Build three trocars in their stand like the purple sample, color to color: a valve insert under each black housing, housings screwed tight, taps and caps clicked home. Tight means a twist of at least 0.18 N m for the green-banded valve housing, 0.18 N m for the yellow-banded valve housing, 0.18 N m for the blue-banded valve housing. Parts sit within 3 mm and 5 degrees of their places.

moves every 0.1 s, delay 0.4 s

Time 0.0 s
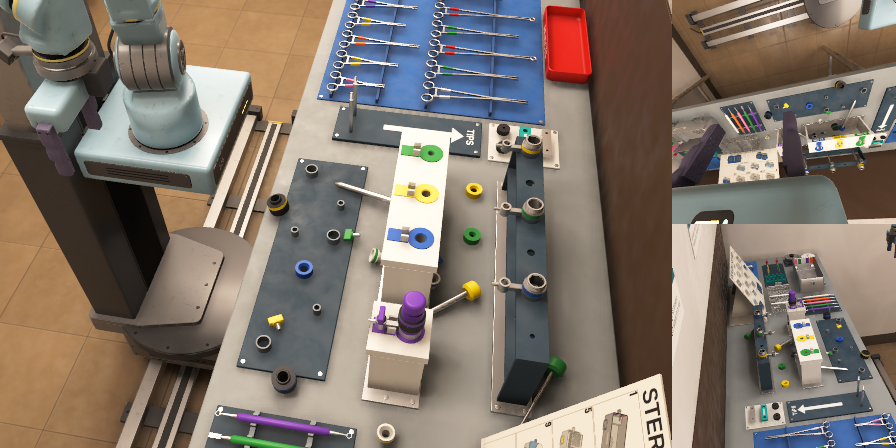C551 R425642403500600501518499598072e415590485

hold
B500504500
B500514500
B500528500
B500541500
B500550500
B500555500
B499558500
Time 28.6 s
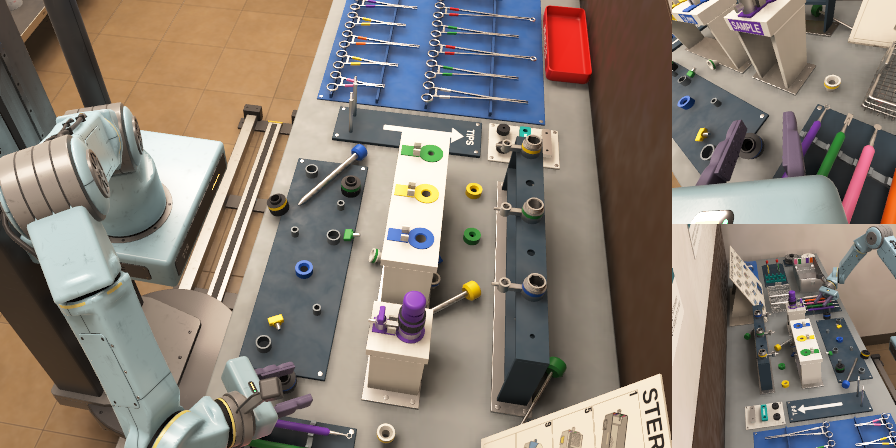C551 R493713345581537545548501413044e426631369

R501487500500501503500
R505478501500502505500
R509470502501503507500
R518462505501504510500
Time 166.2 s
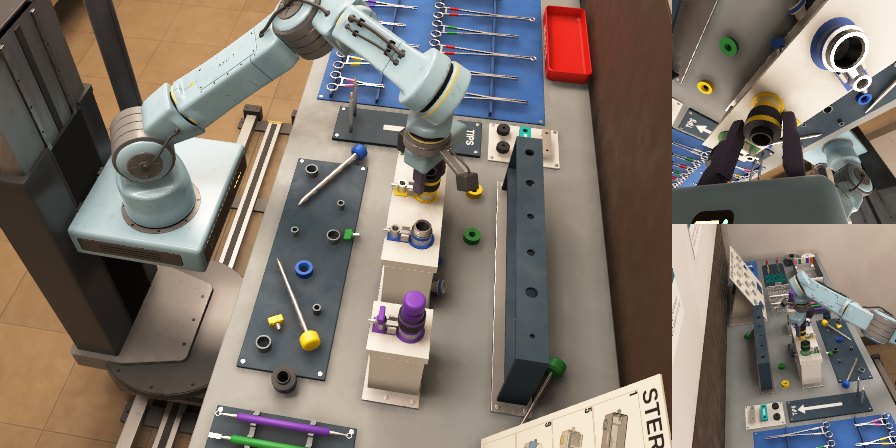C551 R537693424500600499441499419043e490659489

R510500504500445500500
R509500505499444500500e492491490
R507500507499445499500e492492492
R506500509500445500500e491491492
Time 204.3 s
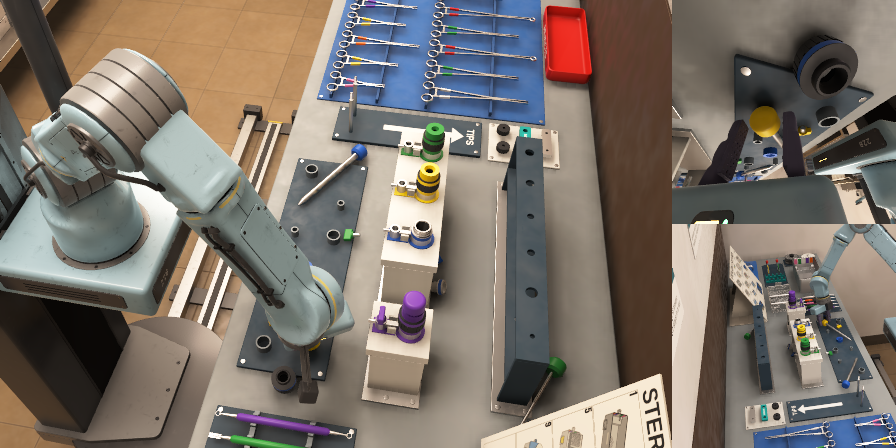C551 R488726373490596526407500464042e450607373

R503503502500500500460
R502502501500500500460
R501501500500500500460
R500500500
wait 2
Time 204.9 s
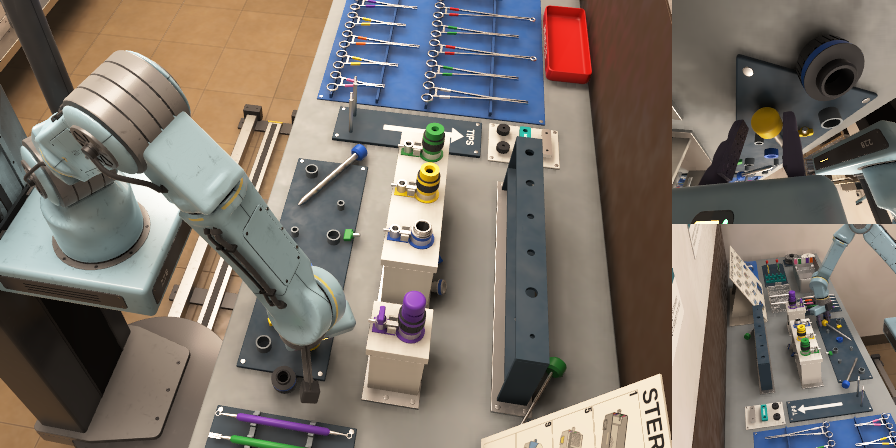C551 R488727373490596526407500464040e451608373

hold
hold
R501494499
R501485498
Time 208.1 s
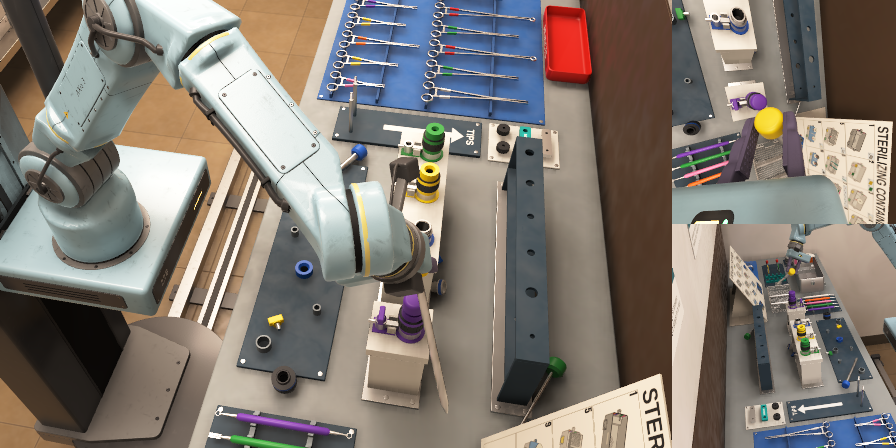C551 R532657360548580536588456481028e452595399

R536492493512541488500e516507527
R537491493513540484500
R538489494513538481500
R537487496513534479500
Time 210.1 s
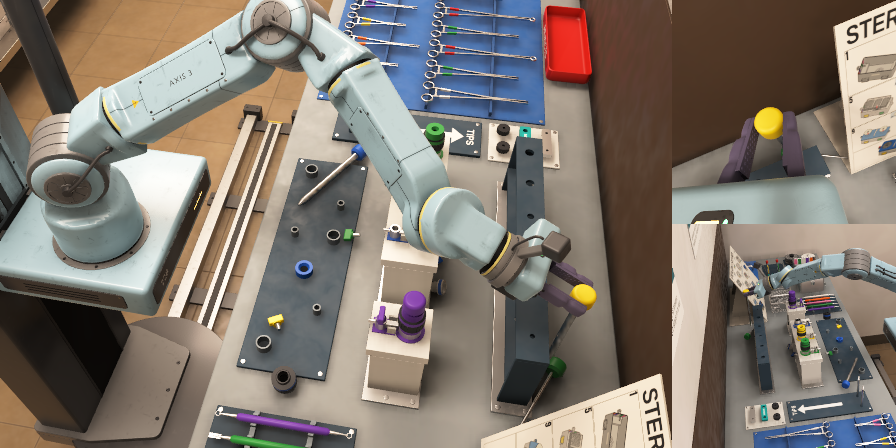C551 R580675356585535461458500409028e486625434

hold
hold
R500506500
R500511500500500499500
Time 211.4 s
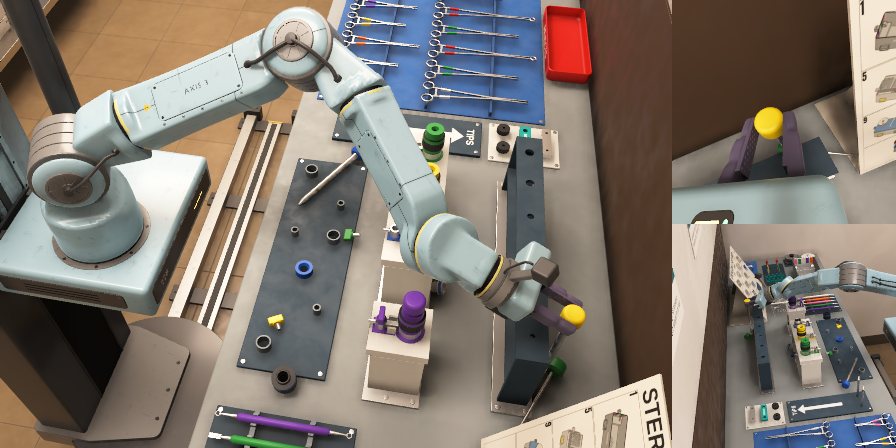C551 R580686356585534461458501409028e492636438

R502500510499500497500e501505510
R499501511499500495500
R498500510499500494500
R499500510499500495500
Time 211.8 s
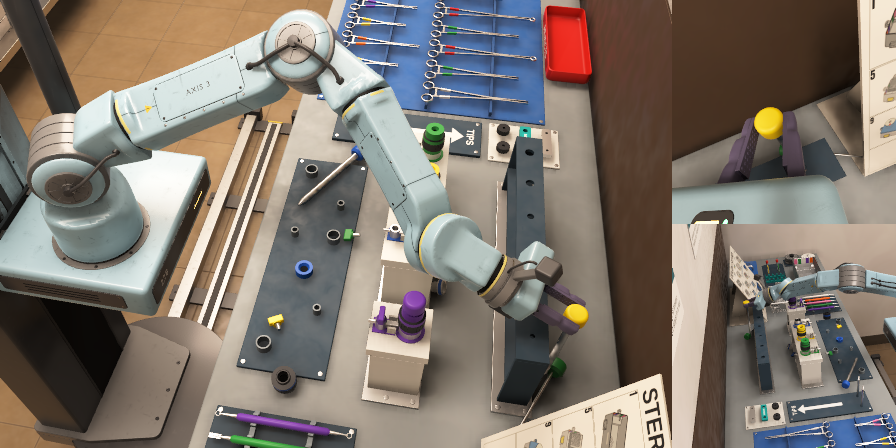C551 R582687358585534461458501409028e492637438

R500500509499500496500
R501500506
hold
R499496499
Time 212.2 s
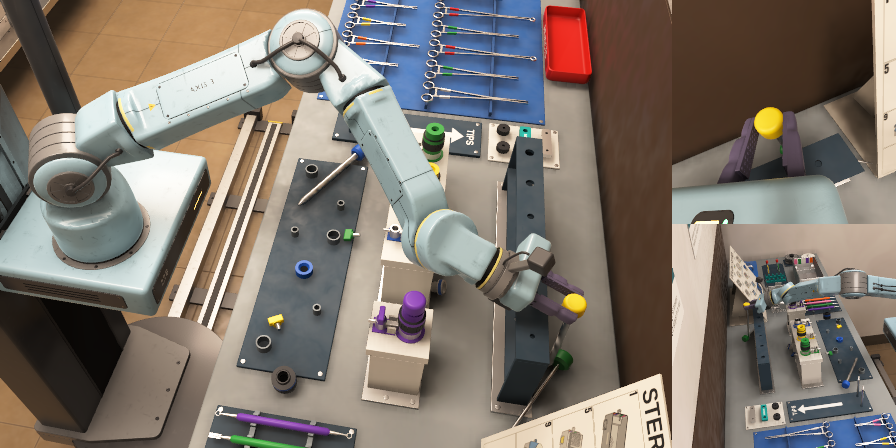C551 R582687362587528460458502409028e493641444

R498491499
R498487499
R499484499
R500475497501500501500
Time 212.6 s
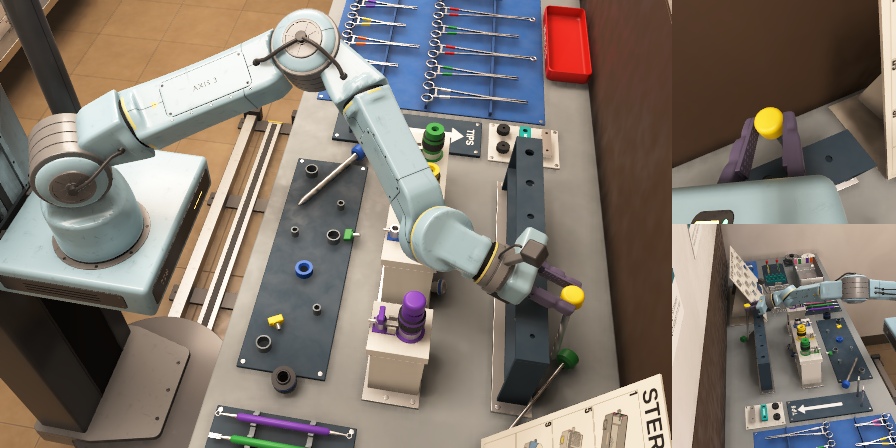C551 R582687365588524460458503409028e493643447

R499466494
R497463487502499502500
R497468481502499503500
R495475473502498503500
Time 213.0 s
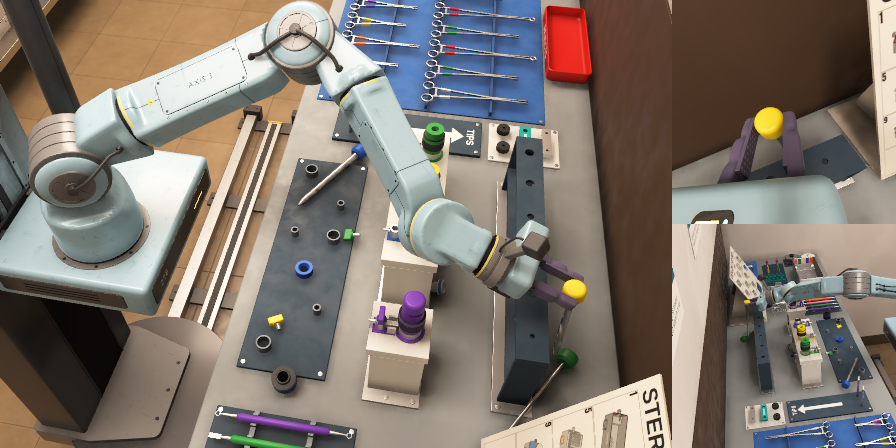C551 R581682364588525460458503409028e491639447

R492486469502497502500
R487496466501496500500e498496471
R481504467500494499500
R475510473498493497500
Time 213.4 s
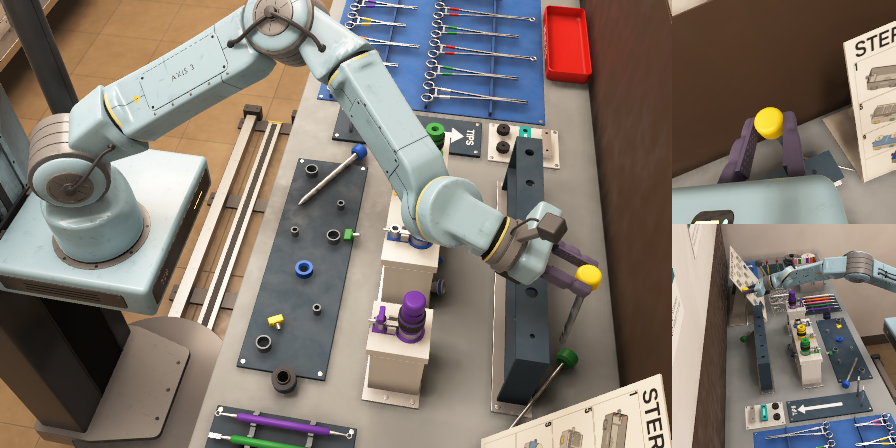C551 R581667359588528461459503409028e485625438

R471513480498492496500
R470519486497491495500
R470525489496491493500
R479529492496493493500
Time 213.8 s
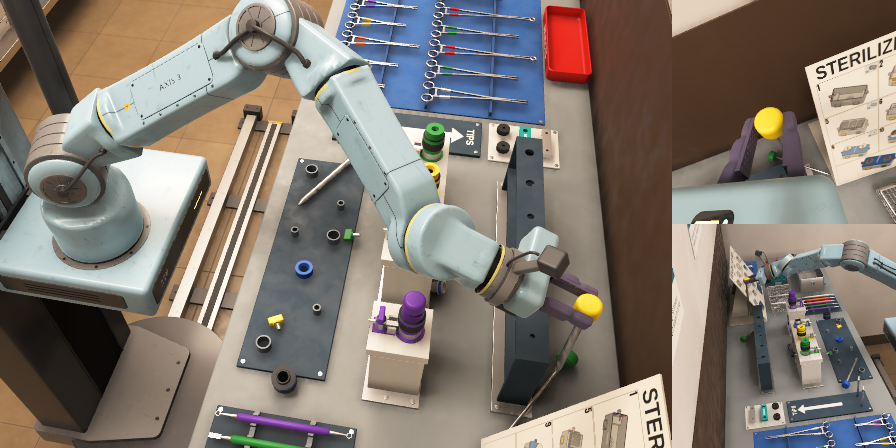C551 R575664345590530467465504407028e484621424

R488529495496494495500e512523487
R496521497498496497500
R500510499
R501503500
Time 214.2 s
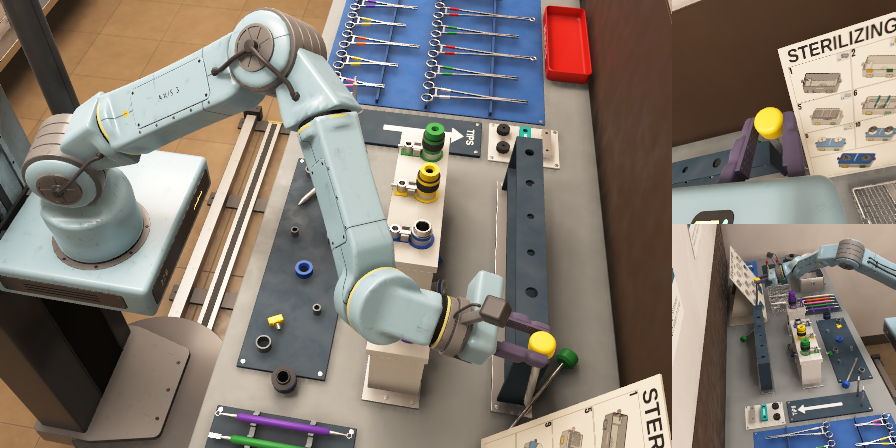C551 R562672337595521478477503403028e485624416

hold
R500501500
hold
hold
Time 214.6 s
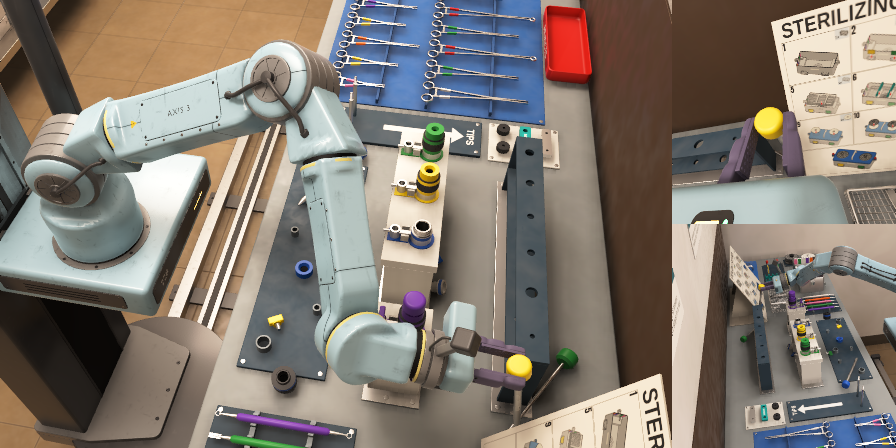C551 R559681336597515483483501401028e488631412

hold
R500501500
R501503500499500500500
R501505500
R501506500
R501506500
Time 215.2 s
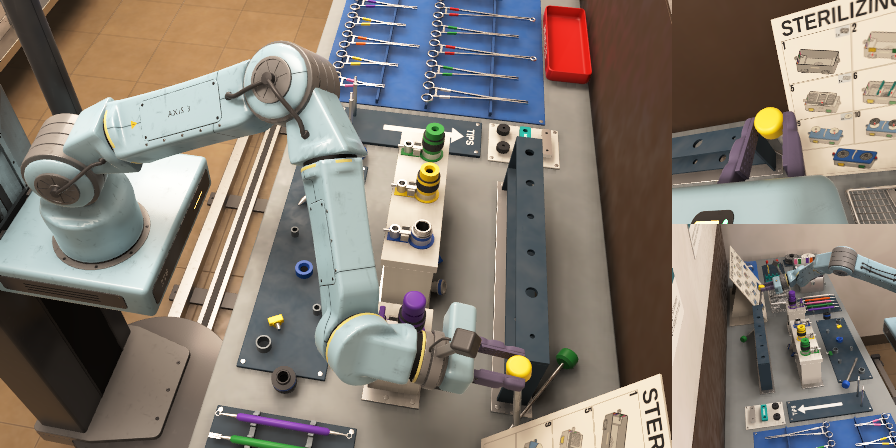C551 R559681336597515483483501401028e489631412

R501505500
R501505500
R501506500
R501506500
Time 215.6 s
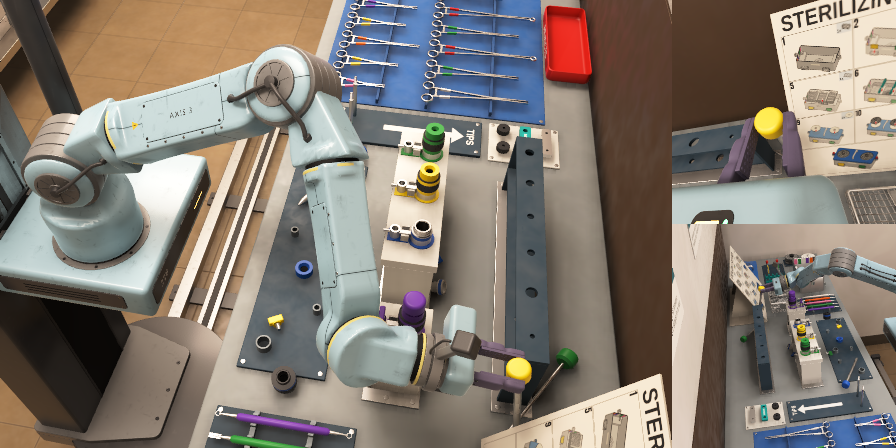C551 R559683336597515483483500401028e489632412

R500505500500501499500
R500503500
R501502500500500500500
R501502500
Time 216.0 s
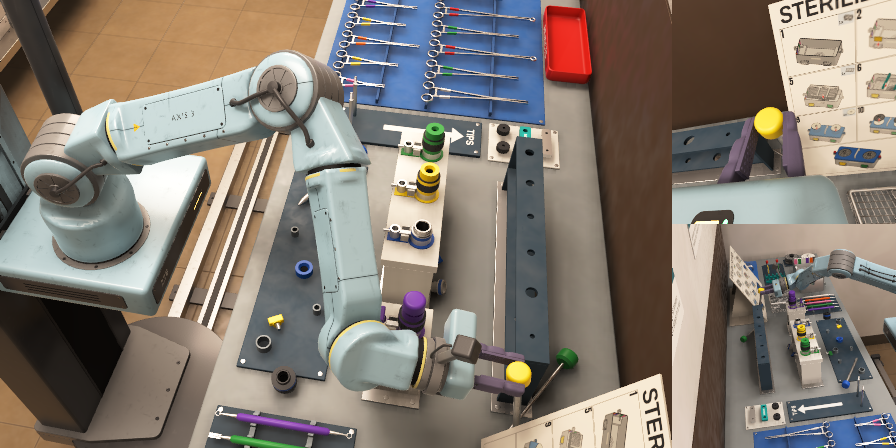C551 R560686336597515483483500401028e490634411

R500502500
hold
R500501500
R500502500
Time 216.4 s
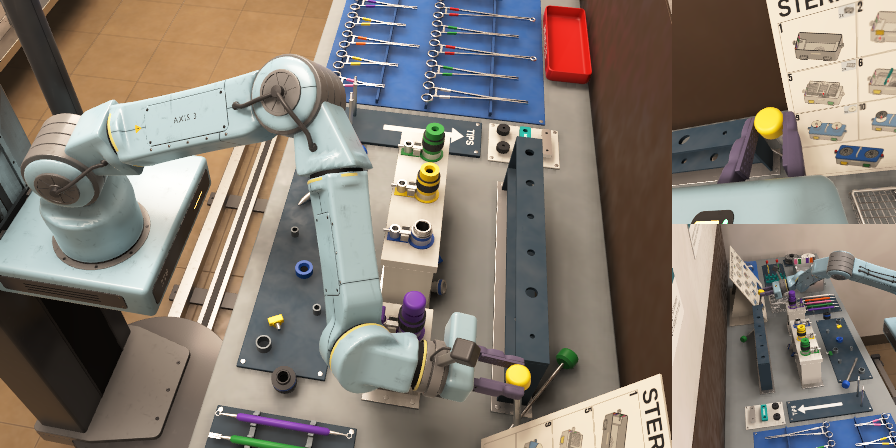C551 R560687336597514482482500402028e491635411

hold
R500502500
hold
R500500500
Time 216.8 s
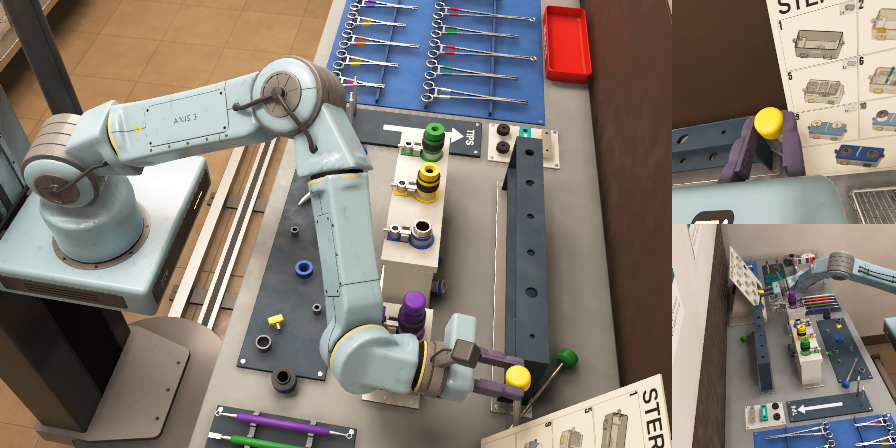C551 R560688336597515482482500402028e491636411

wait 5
R500499502
R499499503500500501500
R498498504
R498498504
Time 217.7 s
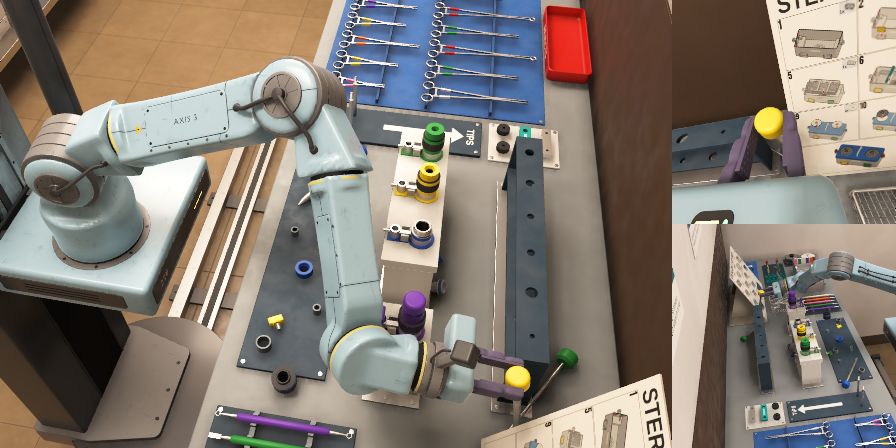C551 R560688336597514482482500402028e491636411

R498499504501500501500
R499500503501500503500
R502500502501500505500
R505499502501500505500
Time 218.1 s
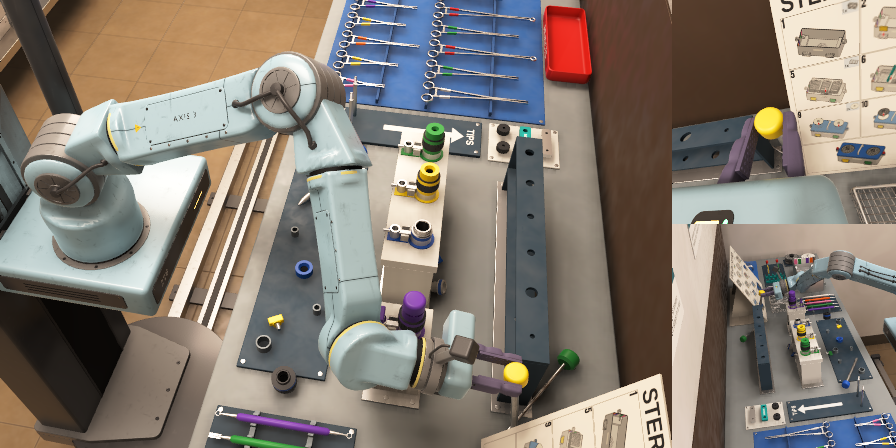C551 R559688337597515482482500402028e491635412

R503499502501500504500
R500499502
R500499502500500501500
R501500502500500502500
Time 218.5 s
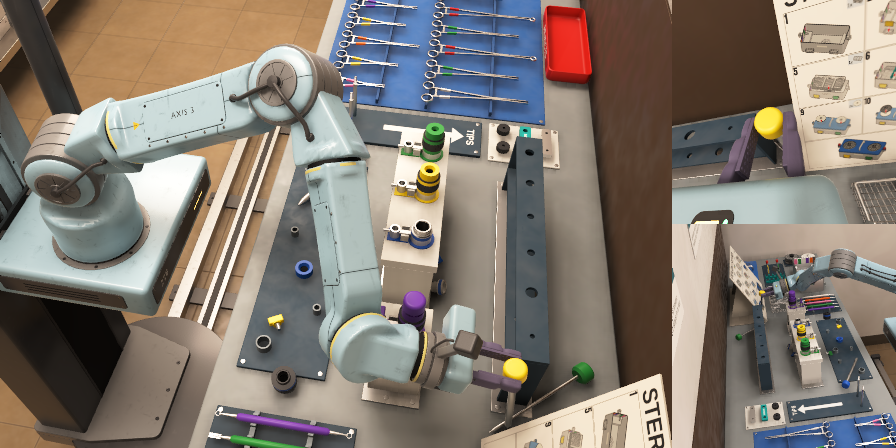C551 R560688338596521483482500402028e490633413

R500500503
R499499503
R498500503
R498500502
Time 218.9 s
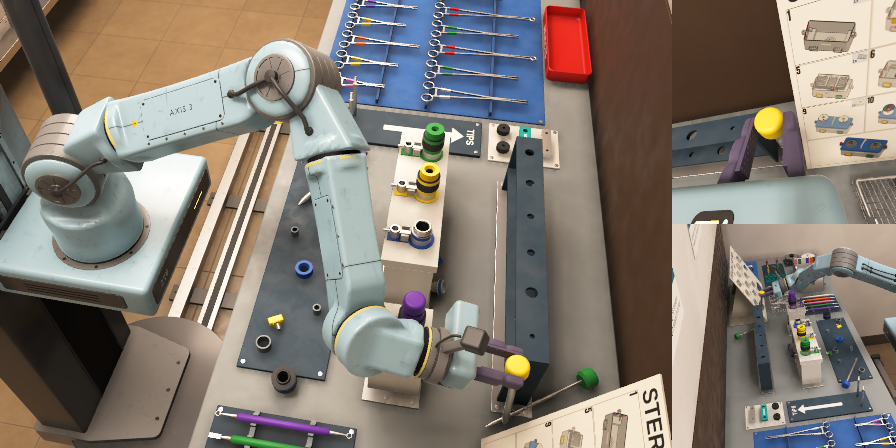C551 R560688339596524483482500402028e489631414

R499500502
R500499501
R500496499
R501492498
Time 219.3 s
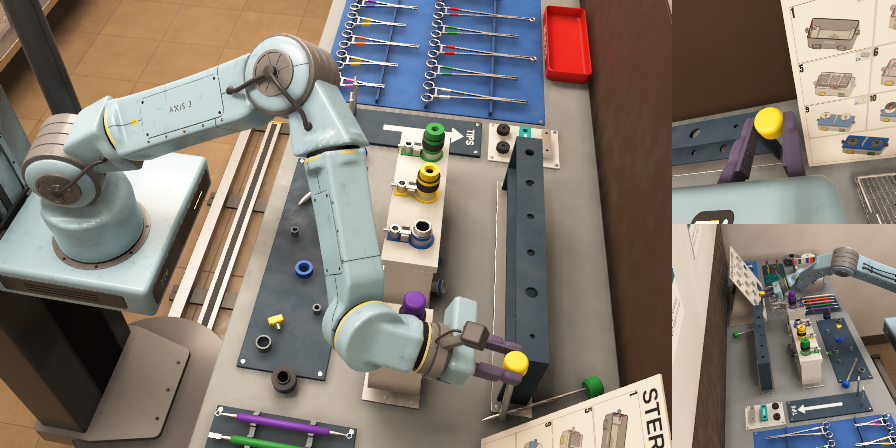C551 R560688341595525483482500402028e489630415

R502489498
R505486499500500501500
R514482500500501503500
R524480501500503504500
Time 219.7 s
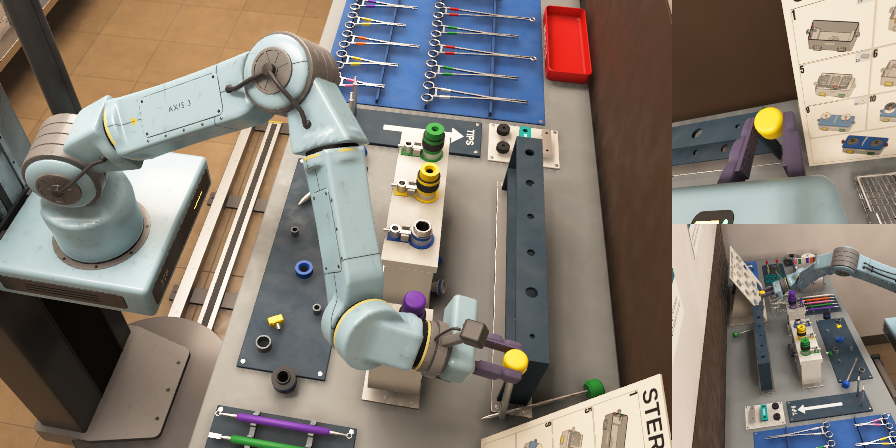C551 R560686341595525483482500402028e488630415

R534482501500505505500e503503508
R540484501500506505500
R545488503500508502500
R545491505500510499500
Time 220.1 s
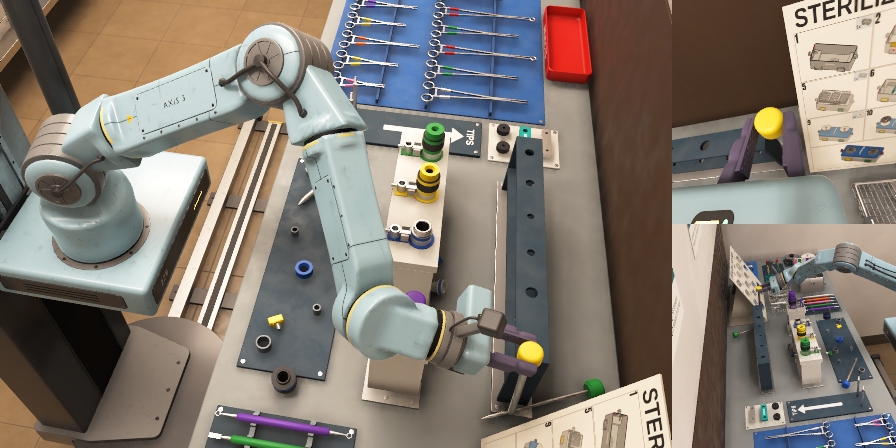C551 R564680340594528482481499402028e487627415

R544498510500510497500
R540504513501509495500
R531509512501507494500
R523511510501505495500
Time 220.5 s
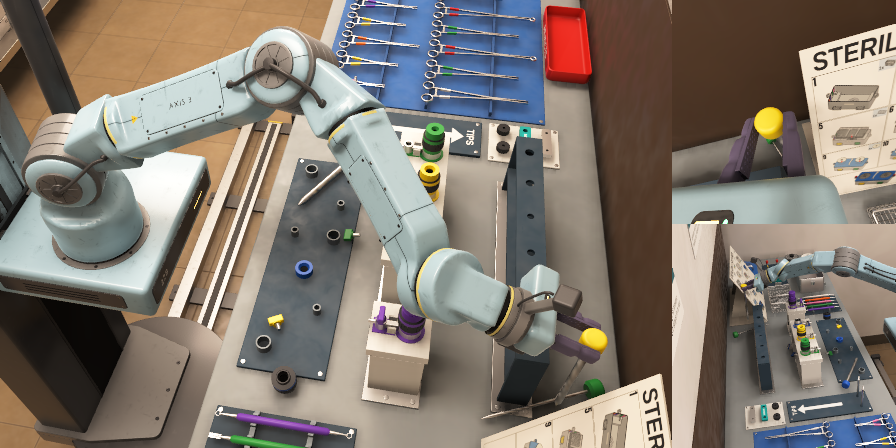C551 R582673341590532472471498404028e489630417

R513510506500503497500
R505506502
R501503501
hold
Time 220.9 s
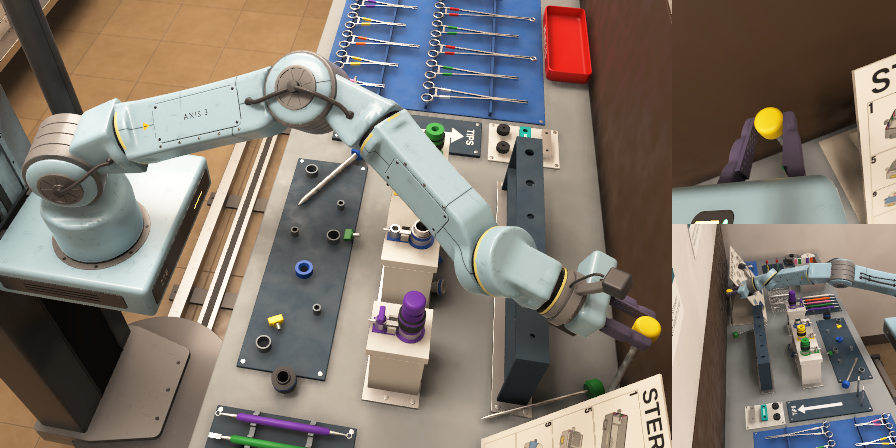C551 R598676346588527461460502409028e494640419

hold
hold
R501503503
R501505507500500499500
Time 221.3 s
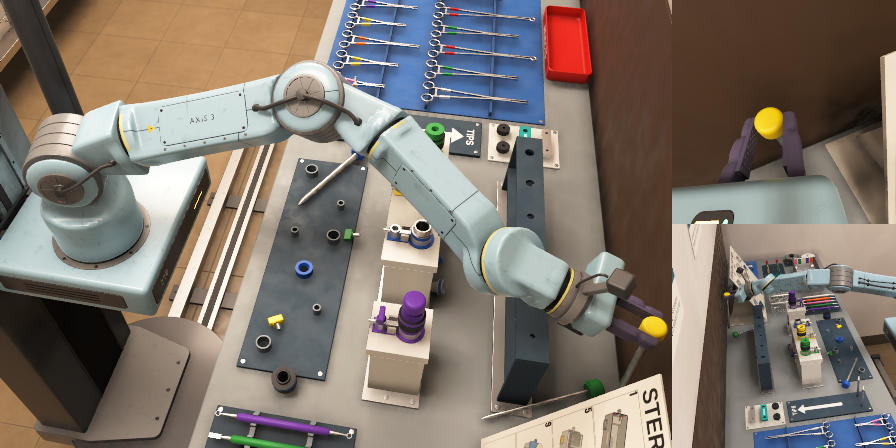C551 R600678347588525460458502409028e496645421

R500509511
R500512512
R500514508
R500514506
R498510502
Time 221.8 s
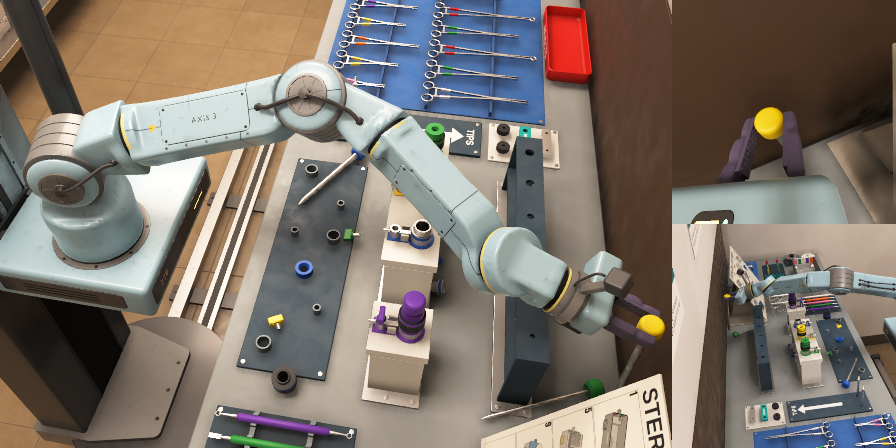C551 R600680349588524460458503409028e496646422

R497506501
R495503499
R493501499
R491500498
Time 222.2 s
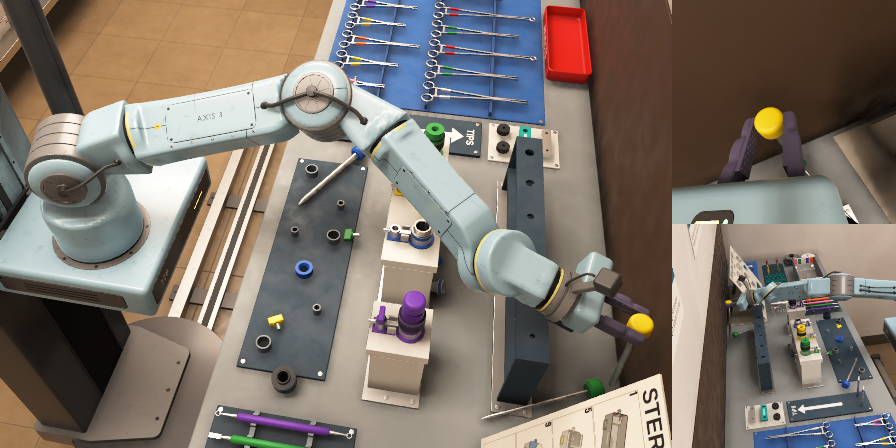C551 R600685353588524460458503409028e497650427

R490499498e500501507
R490500497e500501507
R490500498e499498506
R492499497500500501500e498494501
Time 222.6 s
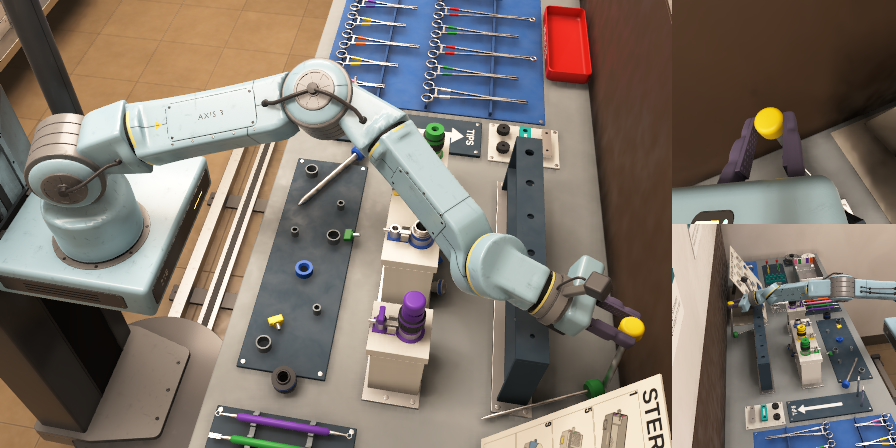C551 R598687352588524460458503409028e498650429

R494500497501500503500
R496501496501501505500
R498499495501501506500
R498499496501500505500
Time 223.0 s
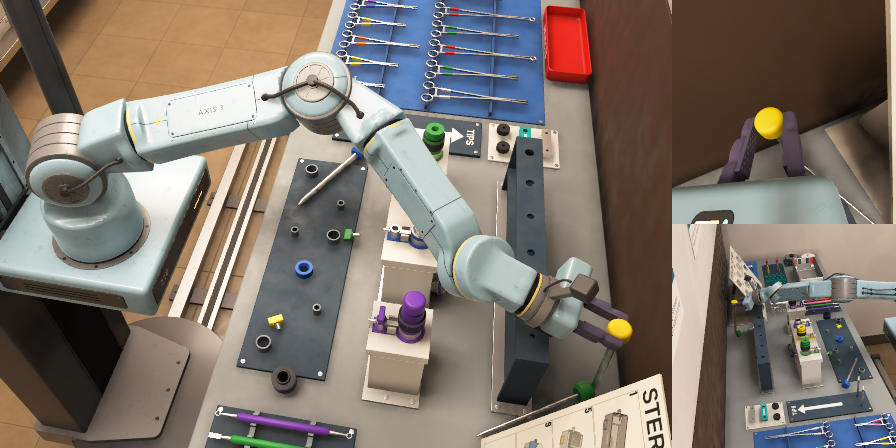C551 R593686351588525460458502409028e497650432

R495499497501499503500
R492500498
R491500498500500501500
R494500499
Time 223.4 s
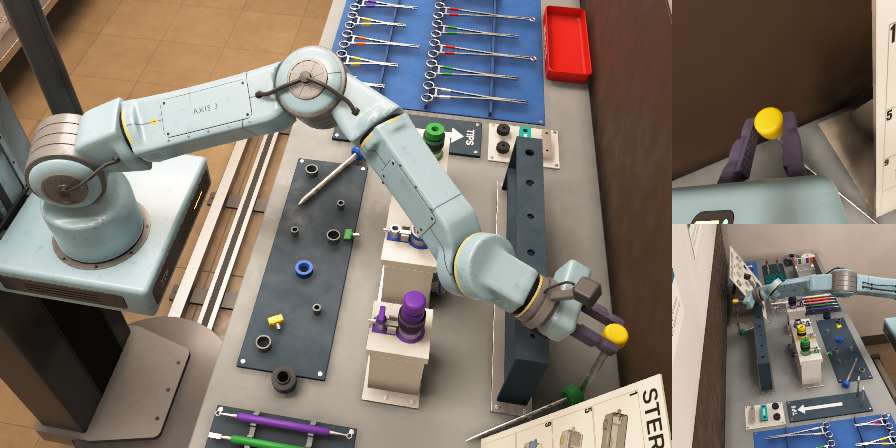C551 R592687350586531459457501410028e496645429

R498499499
R501496500
R502491500
R502487501501500499500
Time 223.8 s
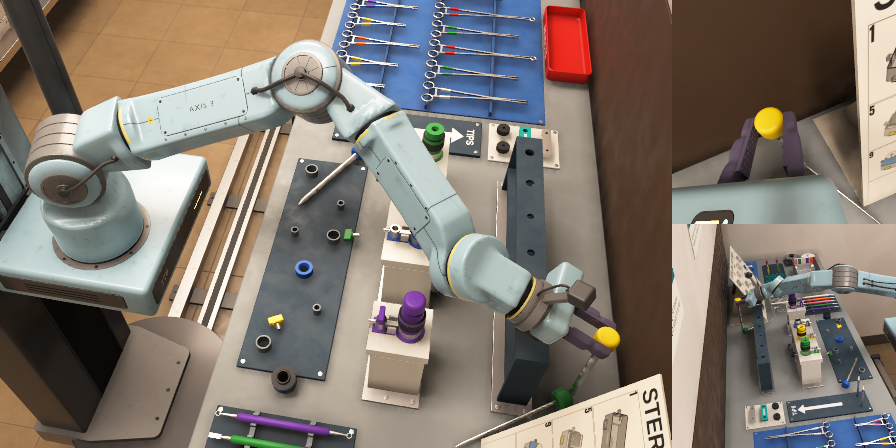C551 R589686348585534460458500409028e495642428

R501483501503498498500
R499472503505496497500
R498460506508495496500
R495452512510493495500e479462490
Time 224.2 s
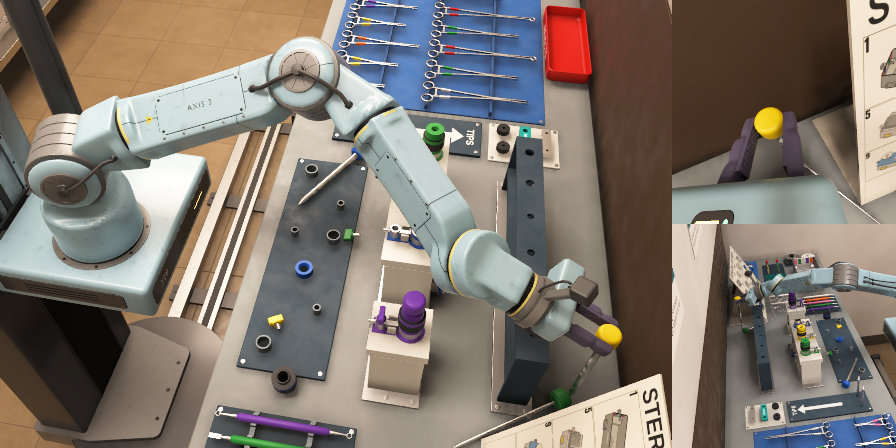C551 R589684348585534460458500409028e494640427

R492451519510491495500
R487459526510491496500
R483469532508491498500
R480479541506491501500
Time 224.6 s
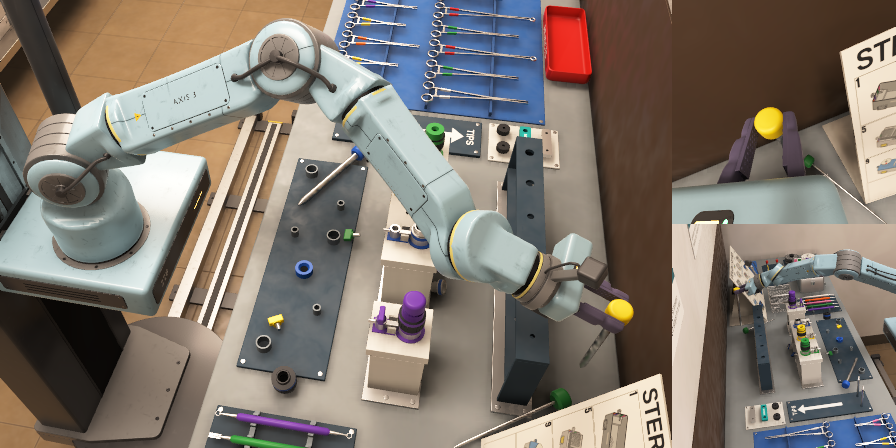C551 R589669351589532469463511408028e489630423

R477488546504490504500
R475499548501490507500
R475510544499490509500
R476523539497489511500e484487514
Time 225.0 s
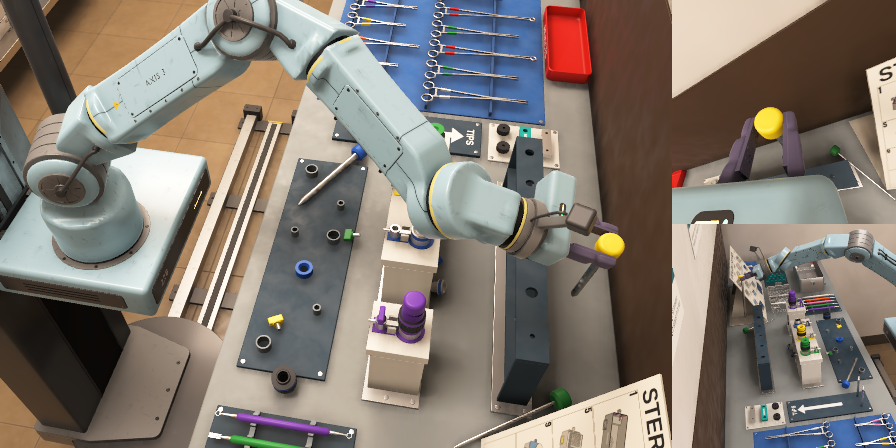C551 R582653363594531485477524406028e478614423

R475533534495489512500
R476544526493488513500
R477548518493488512500
R482544511495491510500
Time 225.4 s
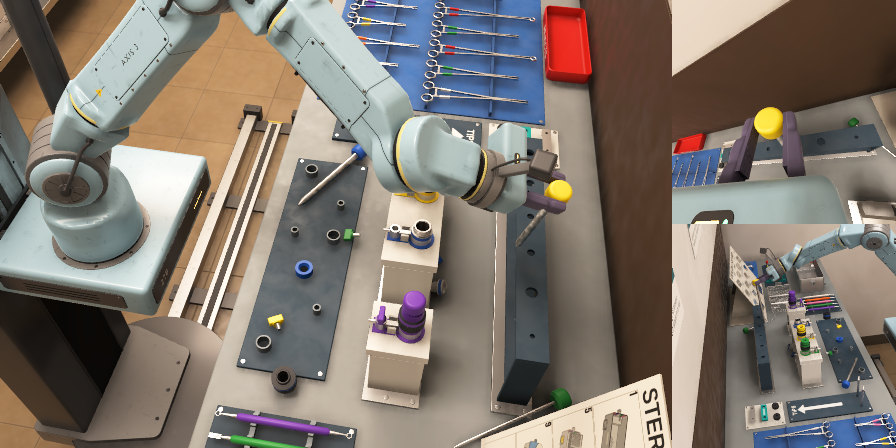C551 R571653383591541500489524403028e466601430

R488533506497494507500
R493519502498497504500
R496510501
hold
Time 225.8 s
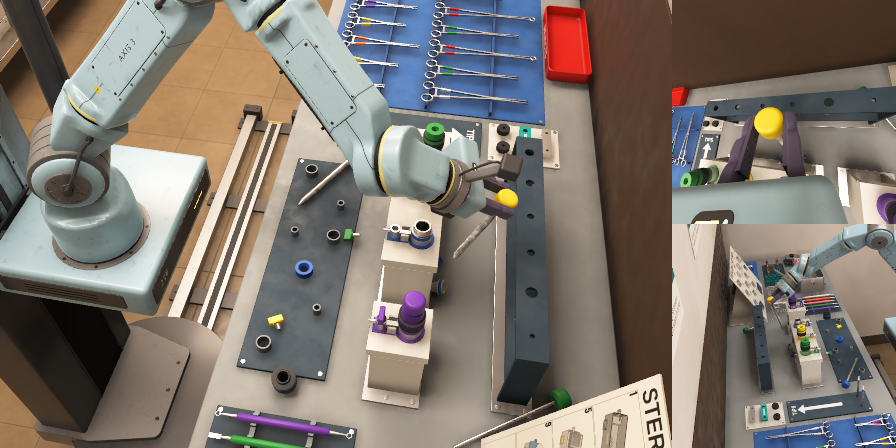C551 R561672393582557510503513401028e464600433

R500501500
hold
hold
R500500500
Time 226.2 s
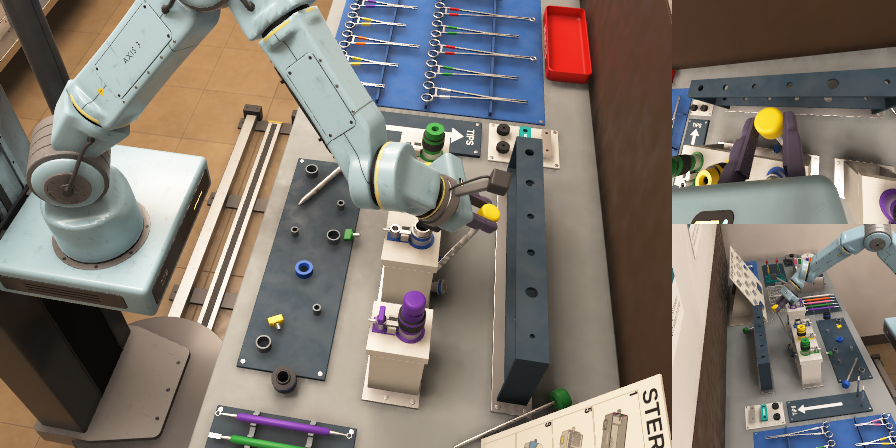C551 R558679394578561512506511401028e466602433

hold
R500501500500499500500
R498506500
R496511500
R496514501
R496514501
R496512501
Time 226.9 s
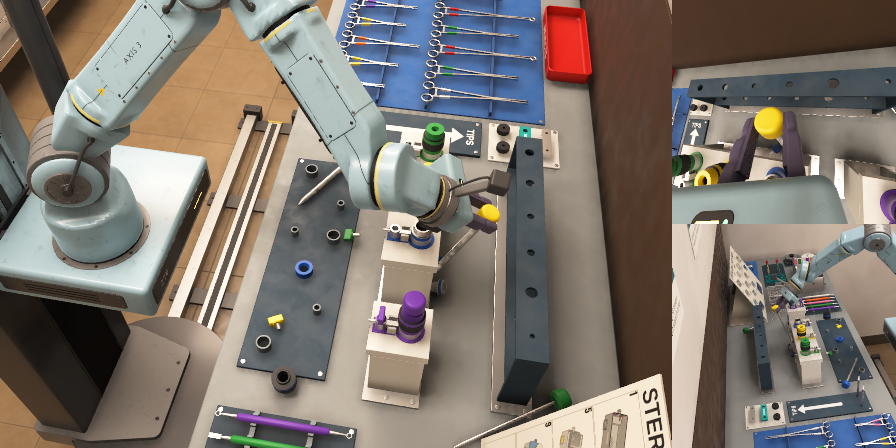C551 R558679394578561512507511401028e466602433

R496511501
R497509501
R498506500
R500503500
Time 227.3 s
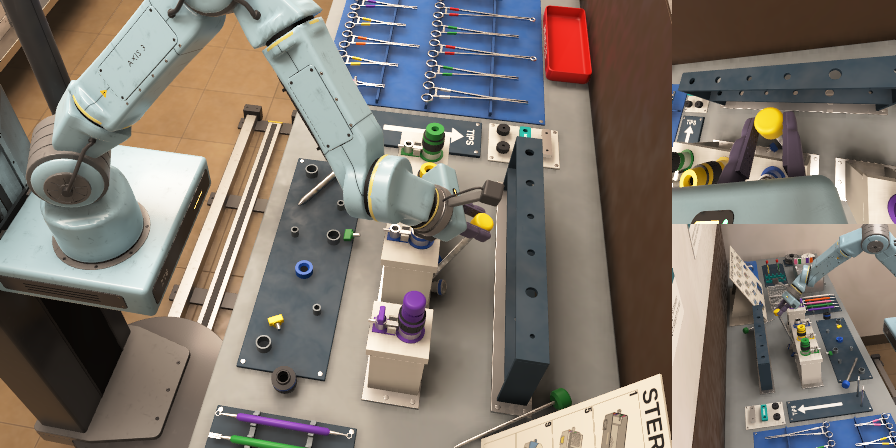C551 R556685394578561512507511401028e468603433

R502501500
R504500499
R506500498
R507500498
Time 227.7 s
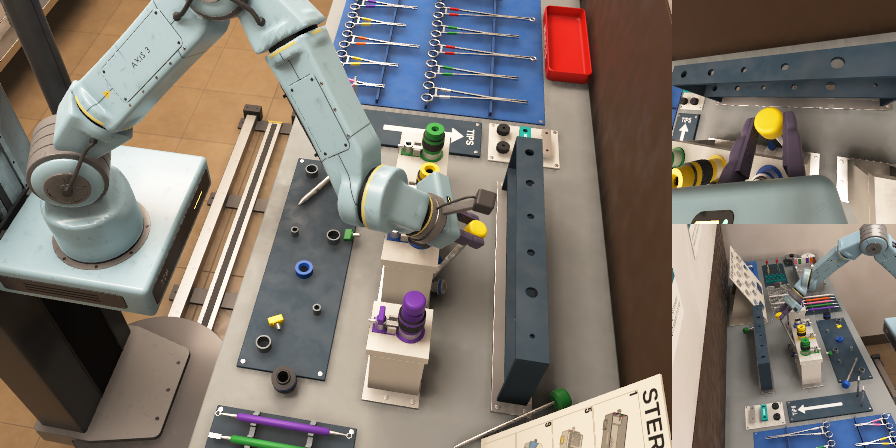C551 R555689395578561512507511401028e470605433

R508500498
R508502498
R508503498
R507502498
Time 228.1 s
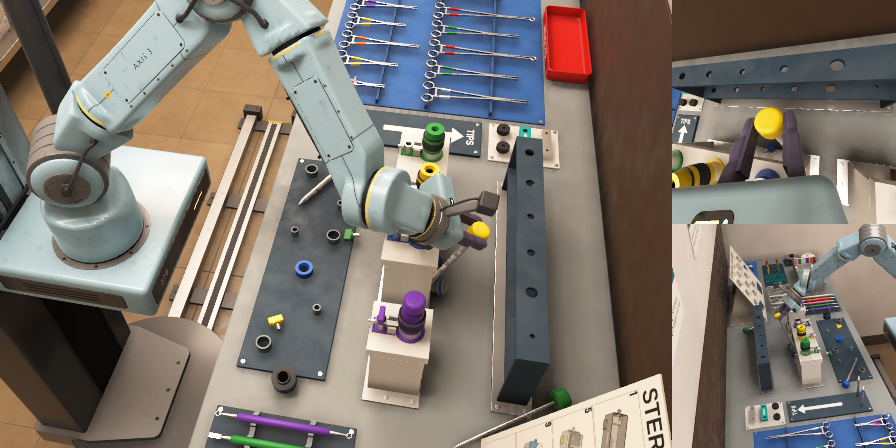C551 R557689394578561512507511401028e471606433

R506501498e506506501
R507500498
R507500498
R507500497
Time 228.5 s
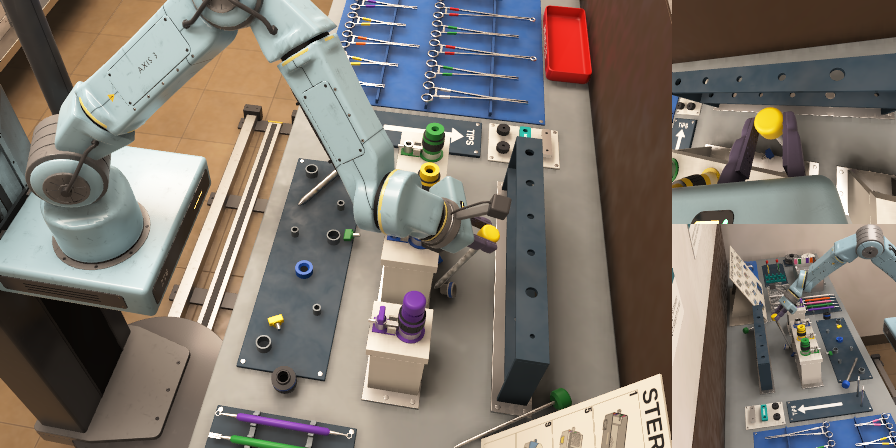C551 R560690393578561512507511401028e473608432

R507500498
R507500498
R506500498
R504500498
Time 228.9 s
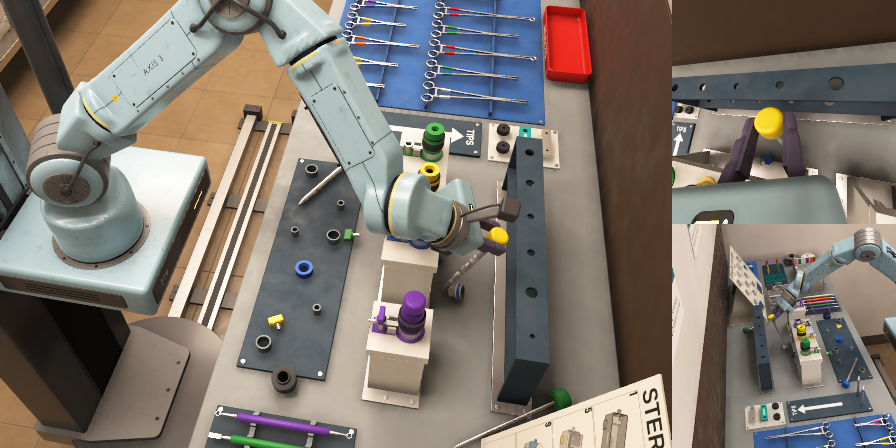C551 R563690392578561512507511401028e475610432

R502499499
R500495500
R500491501
R500485507501502500500
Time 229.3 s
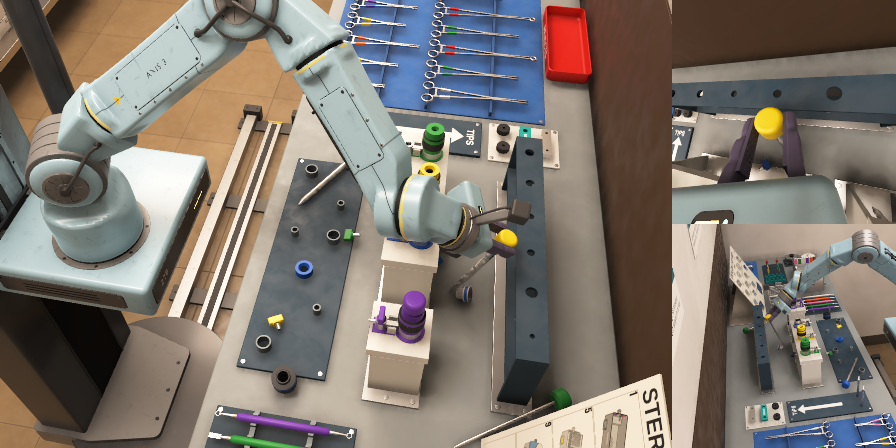C551 R566690392578561512507511401028e477612431

R499481515503504501500
R497481526501504503500
R496484533498503505500
R494493533495500506500
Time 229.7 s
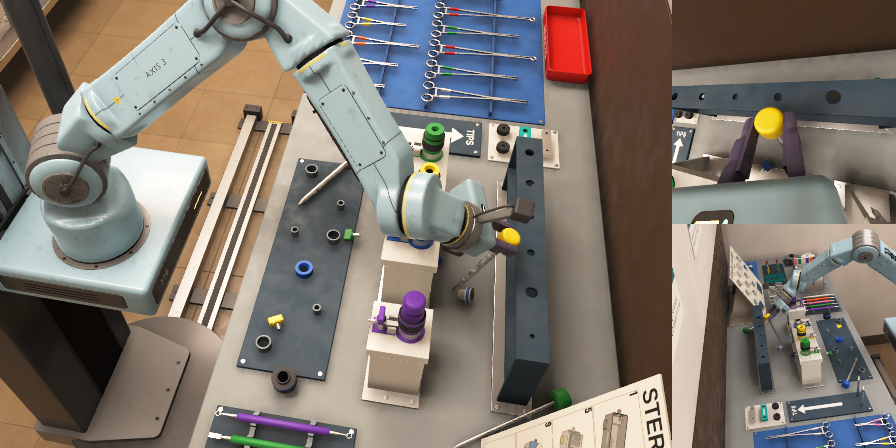C551 R567688392578561512507511401028e476611431

R492502527494496506500
R494505515496497504500
R497504507
R498503502
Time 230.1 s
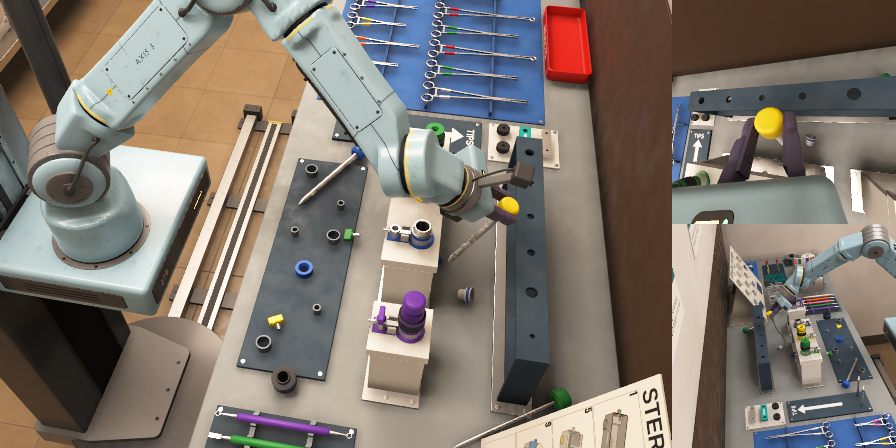C551 R566681402576564509501512401028e469605438

hold
hold
hold
R497506501
